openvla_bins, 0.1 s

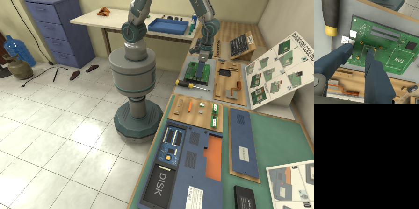R 257 -199 885, -1 69 72, 33 -68 65, 38. Base. Camera 1360, 2 -70 -72

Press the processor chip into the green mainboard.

128 129 129 128 128 128 106 128 128 128
